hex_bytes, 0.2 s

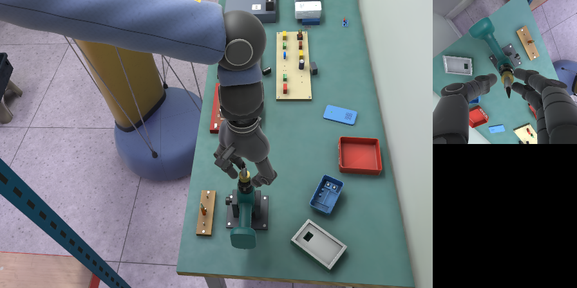R -8 732 449, -1 100 1, -76 -1 65, 30, tips 0 -27 176, 15 26 178, -15 25 178. Base. Camera 1712, -8 80 59, 99 10 0

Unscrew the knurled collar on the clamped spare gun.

81B8067F87FD7F1CAECDA800800800800800800800800800800800800
